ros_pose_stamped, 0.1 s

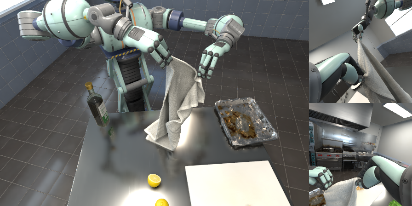R 661 -83 518, 21 52 -83, 93 16 34, 0, tips 16 39 125, 22 50 126, 6 48 126, -12 47 122. L 660 72 395, 22 -53 -82, -32 75 -57, 0, tips 15 -41 125, 22 -53 127, 7 -44 124, -12 -47 122. Camera 1081 -341 842, -62 30 -72, 48 87 -5
right_pose: {position: {x: 0.6612, y: -0.0833, z: 0.5179}, orientation: {x: -0.585, y: -0.756, z: -0.283, w: 0.077}}
right_gripper: {position: 0.0000}
right_thumb: {thumb_x: 0.0165, thumb_y: 0.0386, thumb_z: 0.1249}
right_index: {index_x: 0.0216, index_y: 0.0503, index_z: 0.1257}
right_middle: {middle_x: 0.0064, middle_y: 0.0482, middle_z: 0.1262}
right_ring: {ring_x: -0.0124, ring_y: 0.0474, ring_z: 0.1219}
left_pose: {position: {x: 0.6601, y: 0.0716, z: 0.3948}, orientation: {x: -0.193, y: 0.934, z: -0.294, w: 0.060}}
left_gripper: {position: 0.0000}
left_thumb: {thumb_x: 0.0151, thumb_y: -0.0409, thumb_z: 0.1246}
left_index: {index_x: 0.0218, index_y: -0.0534, index_z: 0.1265}
left_middle: {middle_x: 0.0068, middle_y: -0.0444, middle_z: 0.1237}
left_ring: {ring_x: -0.0122, ring_y: -0.0468, ring_z: 0.1217}

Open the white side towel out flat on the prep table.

right_pose: {position: {x: 0.6611, y: -0.0834, z: 0.5183}, orientation: {x: -0.585, y: -0.756, z: -0.283, w: 0.077}}
right_gripper: {position: 0.0005}
right_thumb: {thumb_x: 0.0198, thumb_y: 0.0740, thumb_z: 0.1064}
right_index: {index_x: 0.0184, index_y: 0.0296, index_z: 0.1147}
right_middle: {middle_x: 0.0056, middle_y: 0.0369, middle_z: 0.1187}
left_pose: {position: {x: 0.6600, y: 0.0718, z: 0.3948}, orientation: {x: -0.193, y: 0.934, z: -0.294, w: 0.060}}
left_thumb: {thumb_x: 0.0197, thumb_y: -0.0749, thumb_z: 0.1072}
left_index: {index_x: 0.0189, index_y: -0.0295, index_z: 0.1153}
left_middle: {middle_x: 0.0046, middle_y: -0.0377, middle_z: 0.1198}
left_ring: {ring_x: -0.0122, ring_y: -0.0475, ring_z: 0.1217}
